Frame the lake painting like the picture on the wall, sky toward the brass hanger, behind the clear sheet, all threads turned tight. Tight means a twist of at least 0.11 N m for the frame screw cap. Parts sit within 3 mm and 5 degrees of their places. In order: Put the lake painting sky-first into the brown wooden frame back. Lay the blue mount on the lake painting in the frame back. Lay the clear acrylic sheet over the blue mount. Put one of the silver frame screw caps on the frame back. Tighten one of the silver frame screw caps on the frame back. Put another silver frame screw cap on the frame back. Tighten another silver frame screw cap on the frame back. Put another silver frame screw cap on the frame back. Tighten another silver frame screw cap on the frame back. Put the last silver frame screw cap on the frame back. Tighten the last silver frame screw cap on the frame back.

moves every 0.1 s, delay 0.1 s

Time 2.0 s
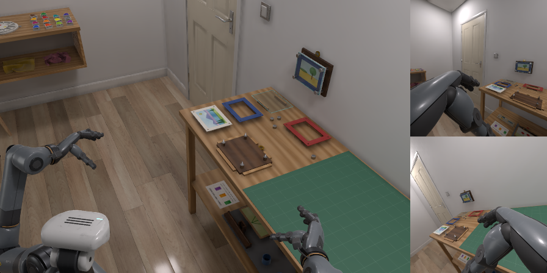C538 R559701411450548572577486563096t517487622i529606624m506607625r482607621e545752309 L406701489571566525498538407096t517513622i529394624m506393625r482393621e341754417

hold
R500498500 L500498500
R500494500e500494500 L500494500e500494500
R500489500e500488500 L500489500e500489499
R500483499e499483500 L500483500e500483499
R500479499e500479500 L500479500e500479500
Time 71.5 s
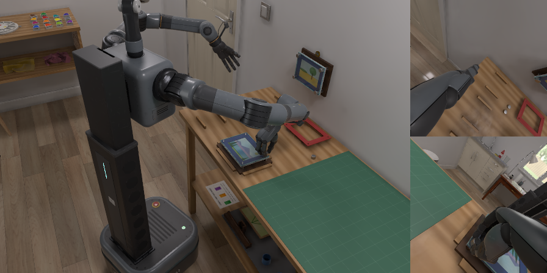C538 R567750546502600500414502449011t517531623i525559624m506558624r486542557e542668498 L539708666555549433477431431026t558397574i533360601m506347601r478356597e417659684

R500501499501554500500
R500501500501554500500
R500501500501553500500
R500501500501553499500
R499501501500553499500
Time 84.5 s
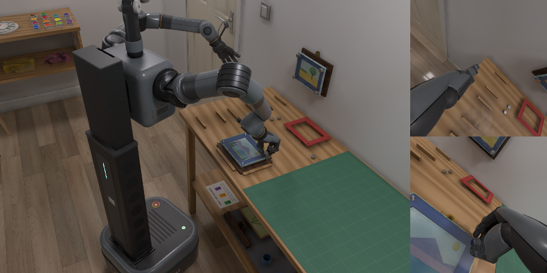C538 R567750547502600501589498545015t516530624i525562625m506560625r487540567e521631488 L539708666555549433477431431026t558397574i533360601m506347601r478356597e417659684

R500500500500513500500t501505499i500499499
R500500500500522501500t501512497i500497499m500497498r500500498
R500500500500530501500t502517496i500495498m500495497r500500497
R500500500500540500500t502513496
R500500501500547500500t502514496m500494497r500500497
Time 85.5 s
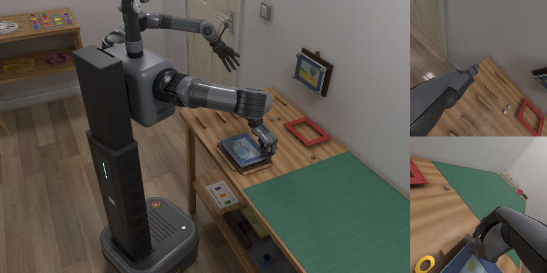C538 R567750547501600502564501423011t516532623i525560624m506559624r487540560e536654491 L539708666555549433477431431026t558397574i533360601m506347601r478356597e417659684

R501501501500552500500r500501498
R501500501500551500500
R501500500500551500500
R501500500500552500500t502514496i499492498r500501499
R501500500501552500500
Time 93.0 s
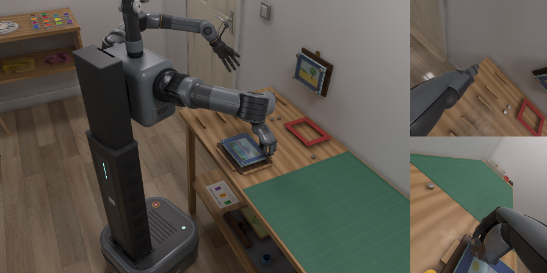C538 R567750547502600501542501409012t516530623i525559625m506558624r487540560e538658493 L539708666555549433477431431026t558397574i533360601m506347601r478356597e417659684

R501500501500554500500r500501498
R501500500500554500500
R501500500501553500500
R501500500501554500500t503513497i499491497r500501499e501507502
R501500500500554500500
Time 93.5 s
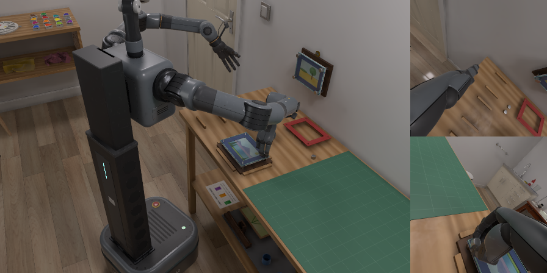C538 R567750547501600501446501416012t516531623i525559625m506558624r487541558e542670499 L539708666555549433477431431026t558397574i533360601m506347601r478356597e417659684

R502500500500554500500
R502500500501554500500r500501499
R502500499501554499500
R501500499501554499500
R502500499501554499500
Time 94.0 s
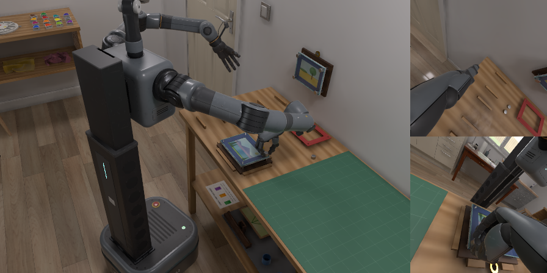C538 R567750547501600500400501501012t516531623i525560625m506558624r486543557e539670494 L538708666555549433477431431026t558397574i533360601m506347601r478356597e417659684

R502500499501554500500
R501500499501554500500
R501499500500554499500
R501500500500550499500
R501500498500532499500
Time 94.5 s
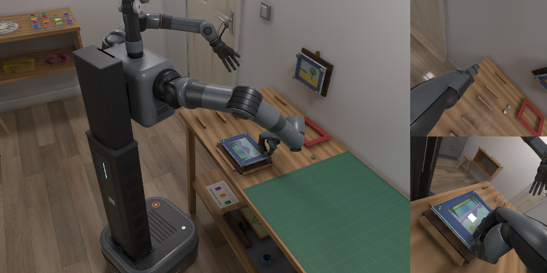C538 R567750547500600501447499585012t516531623i525559625m506558624r486543556e531650487 L539708666555549433477431431026t558397574i533360601m506347601r478356597e417659684

R502500498499512499500
hold
hold
R501499499t503510497i499493498m500495498
R501498499500498499500t501503499i500498499m500498499
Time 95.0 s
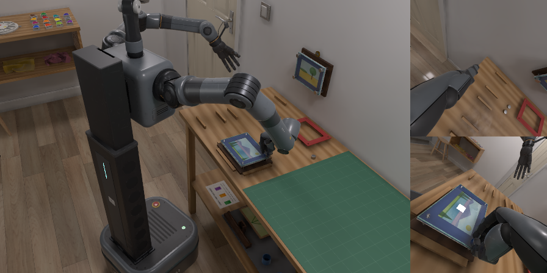C538 R567750547501600500464500593012t515531623i525559625m506558624r486543556e529641489 L538708666555549433477431431026t558397574i533360601m506347601r478356597e417659684

R501499500500492499500t500499500i500501500m500501500
R500499500500483499500t500499500
R500499499501469500500t500498500i500501500m500502500
R500499499500456500500t500498500i500502500m500503500
R501501499499451500500t500495500i501507500m500507500r500499502e514551500
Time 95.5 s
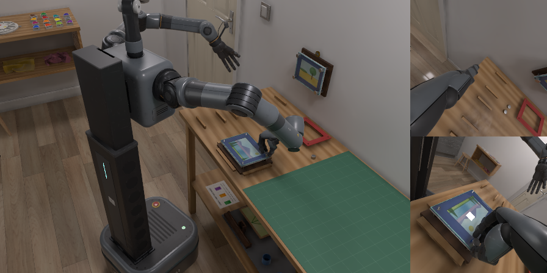C538 R567750547501600502434499575016t515528623i525562625m506560625r486543556e530648487 L538708666555549433477431431026t558397574i533360601m506347601r478356597e417659684

R501501499498451500500t501495500m500508500r500499505
R500500500499450500500t501498500r500498506
R500500500499452500500t501501500r500498506
R501500501499464503500r500499505
R501500500498479507500r500500504
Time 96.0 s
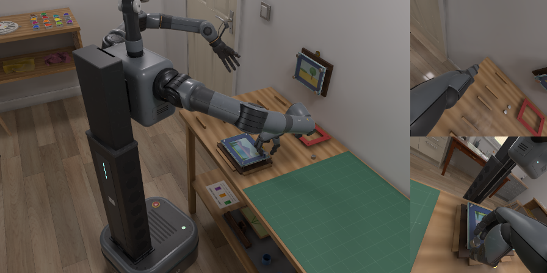C538 R567750547500600502400500498027t516525623i525568625m506568625r487540563e538668492 L539708666555549433477431431026t558397574i533360601m506347601r478356597e418659684

R501500500499490505500
hold
hold
hold
hold
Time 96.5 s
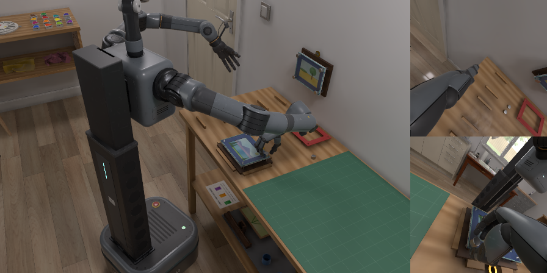C538 R567750547494600500401495485026t516525623i525568625m506568625r487541566e540673496 L539708666555549433477431431026t558397574i533360601m506347601r478356597e417659684

R500501500t500502500i500496500m500497500
R500501499t500504500i499494500m500495500
R499501499i499494499m500495500
Rt500504500i499493499m500495500
R500500500t500503500i499494500m500495500
Rt500501500i500501500m500495500
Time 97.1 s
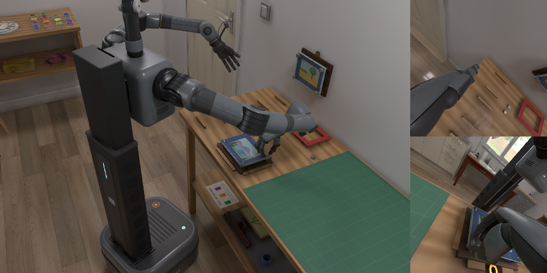C538 R567750546495600500401495485017t516529623i525562624m506563625r487541566e540673496 L539708666555549433477431431026t558397574i533360601m506347601r478356597e418659684

R500500500500501500500t500498500i500501500m500495500
R500500500500502500500t501506499i500494499m500497499
R501500500500507500500t502518495i499488497m500493496r500500498
R501500500500514500500t502520494i499488496m500492495r500500497
R500500500500518500500t503521493i499487495m500490495
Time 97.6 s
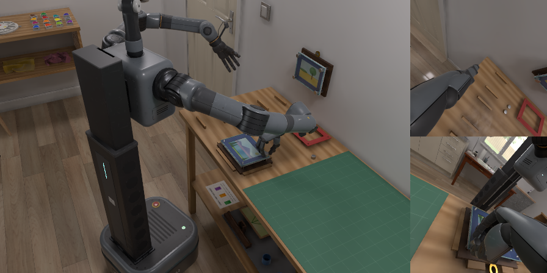C538 R567750546494600500401494490012t516531623i525560625m506559625r487541566e540673495 L538708666555549433477431431026t558397574i533360601m506347601r478356597e418659684

R500500500500519500500t504521492i499486495r500500497
R500500500500518500500i499487495r500500497
R500500500500518500500m500490495
R500500500500519500500t506524491i499485494m500488494r500500497
R500500500500518500500t507527489i499484493m500487493
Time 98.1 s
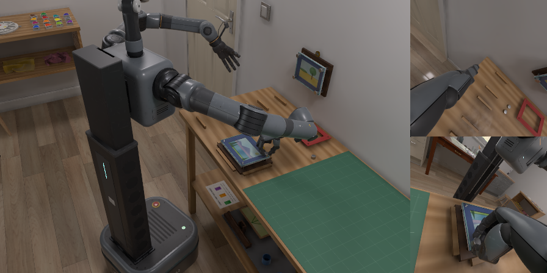C538 R567750546495600502403494524011t514532623i525559625m506559624r487541561e537670491 L539708666555549433477431431026t558397574i533360601m506347601r478356597e418659684

R500500500500511500500t507530487i499482493m500485492r500501497
hold
Rt508530487i499483493r500501498
Rr500501498
R500500500500501500500
R500500500500507500500
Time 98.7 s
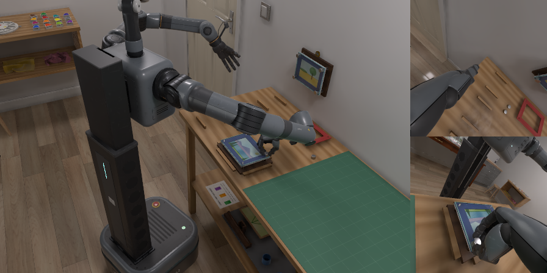C538 R567750546495600503408494540010t514532623i525559625m506559624r487542557e535667489 L538708666555549433477431431026t558397574i533360601m506347601r478356597e418659684

R500500500500513500500
R500500500500516500500
R500500500500517500500
R500500500500517500500t510530487m500485493r500501500
R500500500500515500500
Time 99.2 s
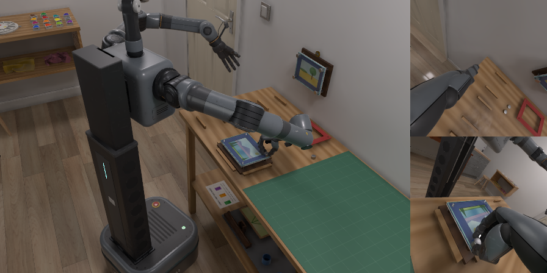C538 R567750546495600504419494559010t513532623i525559625m506559624r486542556e533662486 L538708666555549433477431431026t558397574i533360601m506347601r478356597e417659684

R501500500500509500500
R501500500500504500500
hold
hold
R500500500498500497500t508523492i499487495m500489495
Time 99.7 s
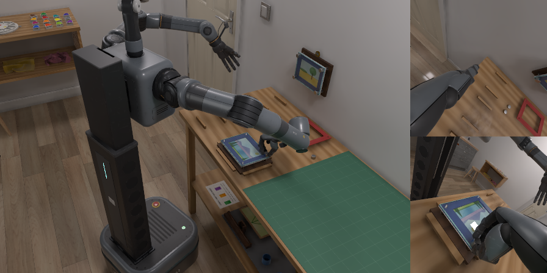C538 R567750546496600504429494570010t514532623i525559625m506559624r486543556e532657486 L538708666555549433477431431026t558397574i533360601m506347601r478356597e417659684

R499500501496498494500t503508498i500495499m500496499
R500500501497492496500t500499500i500501500m500501500
R501499500499483498500t500499500m500501500
R501499500500470500500t500499500i500502500m500502500
R500499500500459500500t500499500i500502500m500502500
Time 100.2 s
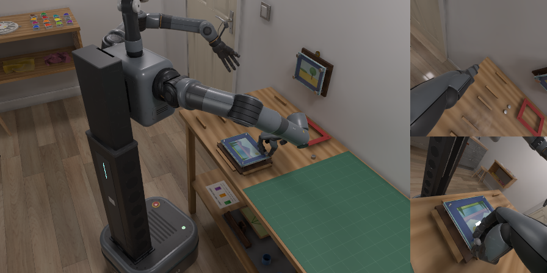C538 R567750546502600501420501560014t514530623i525561625m506560625r486543556e532658486 L538708666555549433477431431026t558397574i533360601m506347601r478356597e417659684

R500499501499453500500t500495499i501506499m500506499r500499502
R500498501499452500500t501490500i501512499m500512499r500499505
R499498501499452500500t502486500i501516499m500515500r500499505
R499498500499452500500t502490500i501511500r500499505
R499499500499452500500t501495500r500499505
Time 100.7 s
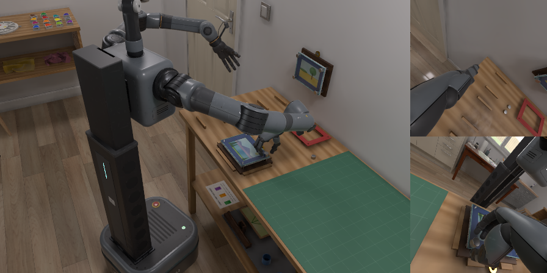C538 R567749547501600501402502482035t515521623i526573624m506572624r487542560e539671494 L539708666555549433477431431026t558397574i533360601m506347601r478356597e417659684

R500499500499453500500r500499504
R500498500499452500500r500499503
R499497501499455500500t501500501r500499502
R499494501499470500500
R500491500500485500500
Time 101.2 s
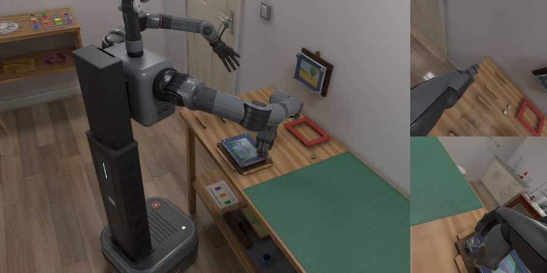C538 R567749547501600501451502413045t516516623i526578624m506577625r487540566e542670498 L539708666555549433477431431026t558397574i533360601m506347601r478356597e417659684

R501489502500491500500
R502488507500490500500
R505489514500487500500
R507491521500485500500
R509495528500483500500e510507520
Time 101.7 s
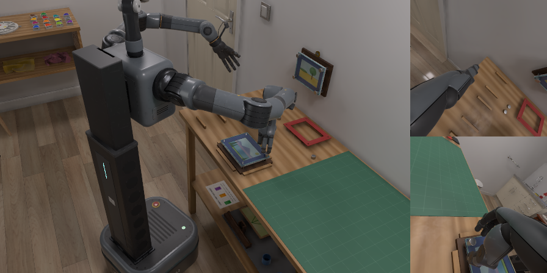C538 R568743550501600501475501403045t517516624i526578624m506578625r487540567e542668499 L539708666555549433477431431026t558397574i533360601m506347601r478356597e418659684

R511498533500483499500e512503525
R512499535500482499500e513498530
R512499535500482500500e511498528 Le499498500
R511498535500482500500e509500527
R511498535500482499500e508498528
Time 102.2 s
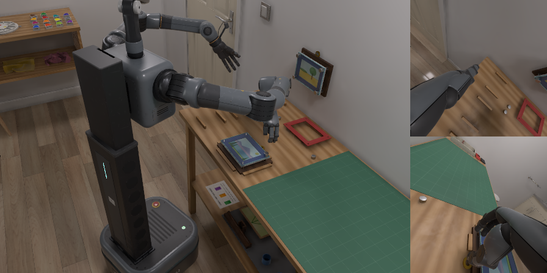C538 R574741567501600501507501400045t517516624i526578624m506578625r487540567e548669512 L539708666555549433477431431026t558397574i533360601m506347601r478356597e417659684

R512499535500482499500e507497528
R512498535501482500500
R512498535501482500500
R511499534500482500500
R511499534500482499500
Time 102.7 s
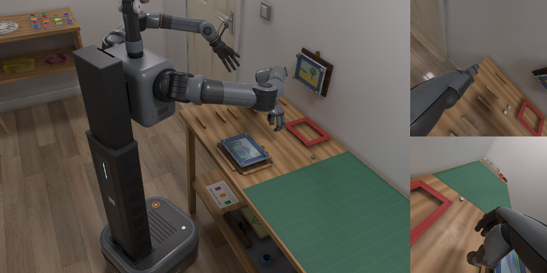C538 R581740586501600501540501408045t517516624i526578624m506578625r487540567e552669527 L539708666555549433477431431026t558397574i533360601m506347601r478356597e417659684

R512498535501483499500
R512498535501483500500
R512499534500482500500
R512499535500482499500
R511500535501482499500
